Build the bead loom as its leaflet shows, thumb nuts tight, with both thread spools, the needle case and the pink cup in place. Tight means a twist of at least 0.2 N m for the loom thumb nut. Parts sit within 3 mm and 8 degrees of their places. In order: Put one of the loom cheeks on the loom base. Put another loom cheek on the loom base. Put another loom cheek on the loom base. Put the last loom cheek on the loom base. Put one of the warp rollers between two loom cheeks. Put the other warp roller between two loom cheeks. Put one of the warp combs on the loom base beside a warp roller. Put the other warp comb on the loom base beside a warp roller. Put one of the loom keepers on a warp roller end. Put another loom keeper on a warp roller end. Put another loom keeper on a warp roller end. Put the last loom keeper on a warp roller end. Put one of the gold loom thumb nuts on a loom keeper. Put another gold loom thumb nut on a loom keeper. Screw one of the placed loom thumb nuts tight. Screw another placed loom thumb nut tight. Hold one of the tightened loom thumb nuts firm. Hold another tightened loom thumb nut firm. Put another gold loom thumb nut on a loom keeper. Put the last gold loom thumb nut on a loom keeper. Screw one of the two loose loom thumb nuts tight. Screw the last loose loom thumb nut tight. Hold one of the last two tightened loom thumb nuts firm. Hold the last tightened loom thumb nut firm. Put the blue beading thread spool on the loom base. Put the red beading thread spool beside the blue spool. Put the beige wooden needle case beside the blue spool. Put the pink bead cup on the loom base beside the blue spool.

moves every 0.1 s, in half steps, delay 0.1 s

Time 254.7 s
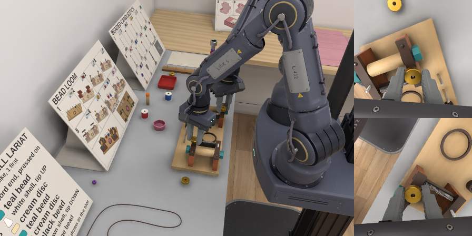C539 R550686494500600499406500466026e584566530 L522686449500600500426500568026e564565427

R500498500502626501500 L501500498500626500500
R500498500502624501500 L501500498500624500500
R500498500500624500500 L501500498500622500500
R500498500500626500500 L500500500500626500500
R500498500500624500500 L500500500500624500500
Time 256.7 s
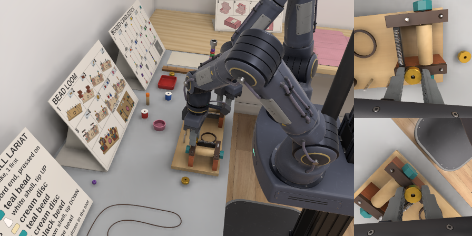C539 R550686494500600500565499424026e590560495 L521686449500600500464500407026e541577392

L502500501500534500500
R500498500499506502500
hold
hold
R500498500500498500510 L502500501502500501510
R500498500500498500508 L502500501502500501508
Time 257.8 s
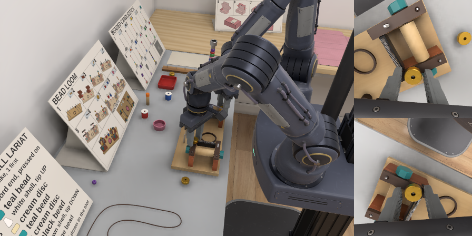C539 R550686494500600500535500406034e591560490 L521686449500600501434501425034e540579389

R502500501500382500500 L501498502500384500500
R502500501500378500500 L502498501498378499500
R502498501500374500500 L502498501500374500500
R502498501500374500500 L502498501500374500500
R504498501500374500500 L502500499500374500500
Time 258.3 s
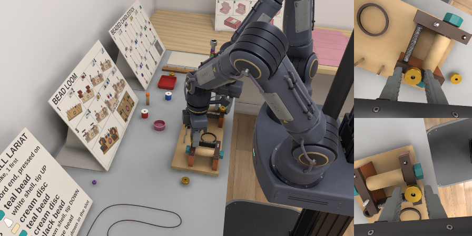C539 R550686494500600500597500476034e589560502 L521686449500600500524500403034e544574395

R502500501500374500500 L501500498501374498500
R502500501500378500500 L502498501501376498500
R502498499500376500500 L502498501500374500500
R502498499500376500500 L502498501500376500500e525484538
R502498501500376500500 L502498499500376500500
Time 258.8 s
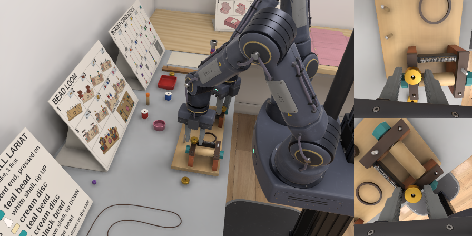C539 R550686494500600500572500569034e588561513 L521686449500600501595500469034e549570403

R502500501500374500500 L500498500500374500500
R502500501500378500500 L502500501501378498500
R501500498500376500500 L502500501501376498500
R501498498500376500500 L502498499500376500500
R502498499500378500500 L502498499500378500500
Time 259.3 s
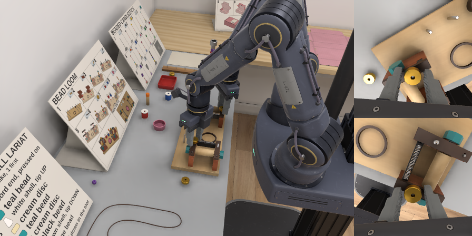C539 R550686494500600500459500591034e586563521 L521686449500600501562499579034e555567412

R502498501502378501500 L502500499500378500500
R502500501502374501500 L501500498501374498500
R502500501500376500500 L500498500501376498500
R502500499500378500500 L502498501500378500500
R502498499500376500500 L504500499500376500500
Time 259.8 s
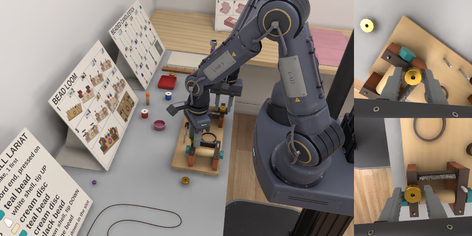C539 R550686495500600500400500505034e584565528 L521686449500600501457500590034e561565421

R502498499500378500500 L502500499500378500500
R501500498500376500500 L501498498500376500500
R500500500500376500500 L500498500500378500500
R500500500500374500500 L502500499500374500500
R502498501500376500500 L502500501500376500500
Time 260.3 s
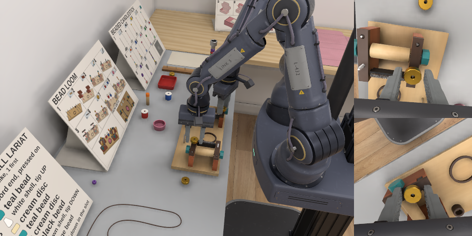C539 R550686494500600500452500412034e582568535 L521686449500600500400500501034e568566433

R502498499500376500500 L502500499500376500500
R502498499500374500500 L502498499500376500500
R502500499500382500500 L502498499500382500500
R502500499500422500500 L501498498500422500500e521522545
R501500498500466500500 L501500498500468500500
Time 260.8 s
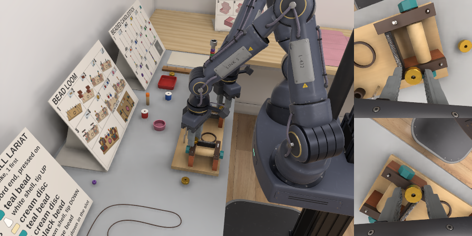C539 R550686495500600500556500417034e580572541 L522686449500600500454500411034e576570447

hold
hold
R502498499500502500466 L502500499500502500466
hold
hold
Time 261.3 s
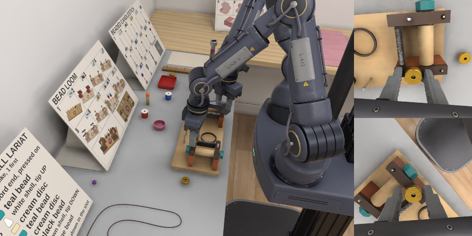C539 R550686495500600500568500427033e580573542 L521686449500600500467500406034e577572450

hold
hold
hold
R501500498499506502500 L502498499500504500500
R501500498499544502500 L502498499500544500500
R501498498500592500500 L502498499500592500500
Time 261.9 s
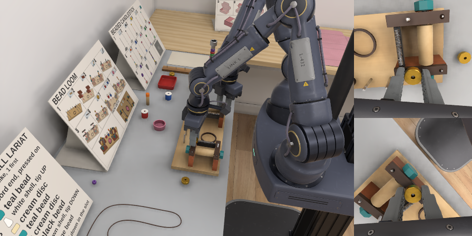C539 R550686495500600500567500426026e580573542 L521686449500600500466500406026e577572450

R502498499500618500500 L502498499500618500500
R501500498500624500500 L502498499500624500500
R501498498500622500500 L502498501502622501500
R502498499500626500500 L502498501501626498500
R502498499500624500500 L502498501501624498500
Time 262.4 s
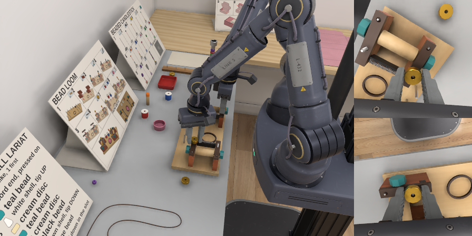C539 R550686494500600500467500406026e582569536 L521686449499600500401499485026e571567438

R502498499500626500500 L502498501500626500500
R502498499500624500500 L502498501502622501500
R502498499500626500500 L502498501502624501500
R502498501500624500500 L502498501502624501500
R502498501500624500500 L502498501500626500500
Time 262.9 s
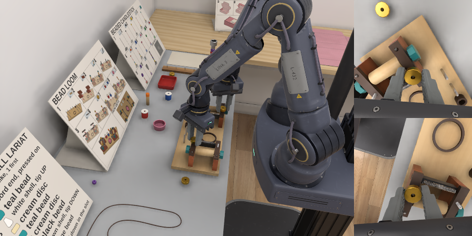C539 R550686494500600500403500478026e584566530 L521686449500600500434500575026e563565425

R502498499500626500500 L502498501500626500500
R502500499500626500500 L502498501500624500500
R502498499500624500500 L502498501500622500500
R502498499500624500500 L502498501500622500500
R502498499500626500500 L502498501500626500500
